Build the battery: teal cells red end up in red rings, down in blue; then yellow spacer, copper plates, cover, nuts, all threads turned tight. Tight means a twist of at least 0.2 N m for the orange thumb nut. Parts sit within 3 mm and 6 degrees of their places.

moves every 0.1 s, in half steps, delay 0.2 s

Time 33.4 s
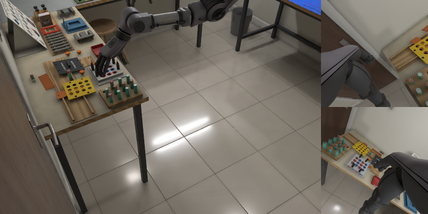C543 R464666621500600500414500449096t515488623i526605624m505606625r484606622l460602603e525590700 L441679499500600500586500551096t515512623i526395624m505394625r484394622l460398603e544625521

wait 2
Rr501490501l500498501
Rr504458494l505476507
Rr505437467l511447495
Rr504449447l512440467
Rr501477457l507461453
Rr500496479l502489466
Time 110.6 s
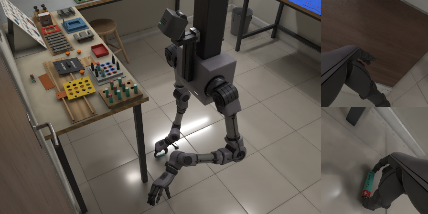C543 R484941586494599513405498469043t515506624i524584625m505544574r489540566l473538560e522819615 L488834434498578437580539546096t515512623i526395624m505394625r484394622l460398603e589815494

Rt500509500i499491499m500500497r500500497l500500497
Rt501513500i499489499
Rm500500497r500500497
Rt502513500i499489499m500500497r500500497l500500498
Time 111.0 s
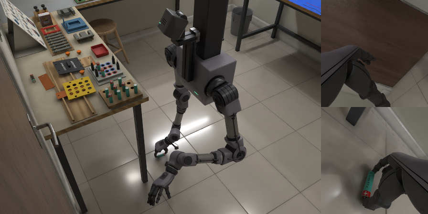C543 R484941586494599513405498469042t515507624i524582625m505544573r489540565l473538558e522819615 L488834434498578437580539546096t515512623i526395624m505394625r484394622l460398603e589815494

Rm500500497l500500498
Rm500500497r500500497l500500498
Rm500500497r500501497l500500498
R500494500
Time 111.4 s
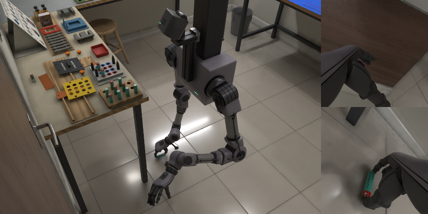C543 R484941586494599513405498469041t514508624i524582625m505544569r489540561l473538556e522819615 L488834434498578437580539546096t515512623i526395624m505394625r484394622l460398603e589815494

R500488500m500500497r500501497l500501498
R501482502
R501476502
R498464501m500501498r500501499l500501498
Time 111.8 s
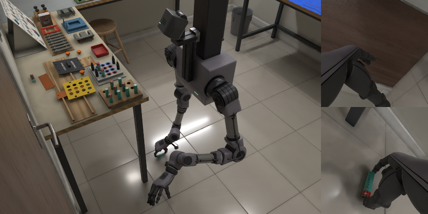C543 R484940586494599513405498469041t514508625i524582625m505544566r488541558l473538553e524819616 L488834434498578437580539546096t515512623i526395624m505394625r484394622l460398603e589815493

R492452503500502500500
R483446508500504497500
R472446513500506497500
R460448520502508496500
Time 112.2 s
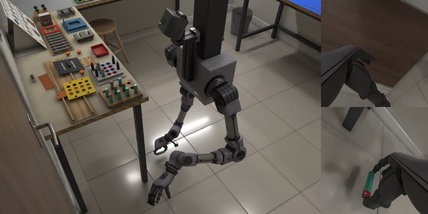C543 R483931586495599513405499470041t514508625i524582625m505545563r488542556l472539551e538815621 L488834434498578437580539546096t515512623i526395624m505394625r484394622l460398603e589815493

R452454523504512495500
R451456524504512495500
R451456524504512495500
R453458525504510495500
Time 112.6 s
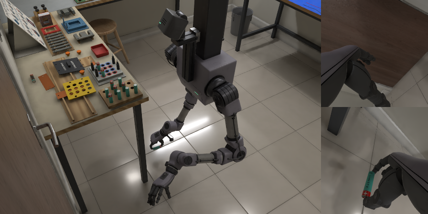C543 R476921590499599513403502476041t514508625i524582625m505545563r488542556l472539551e543813622 L488834434498578437580539546096t515512623i526395624m505394625r484394622l460398603e589815493

R455456526502506493500
R457450529502492493500
R464446529501474494500
R481450524498452497500
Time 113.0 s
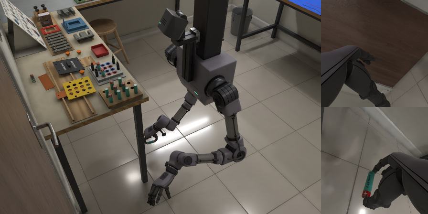C543 R466911595504599514402507482041t514508625i524582625m505545563r488542556l472539551e544812621 L488834434498578437580539546096t515512623i526395624m505394625r484394622l460398603e589815493

R497458520496434501500
R506466515496426501500
R510468513494424499500
R510466510490422497500
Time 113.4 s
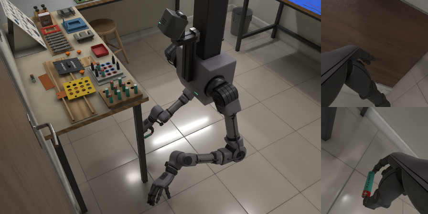C543 R461900601501599513417508445041t514508625i524582625m505545563r488542556l472539551e545808636 L488834434498578437580539546096t515512623i526395624m505394625r484394622l460398603e589815493

R508466511490420497500
R507468512492422496500
R508470514494422492500
R508470511494424492500
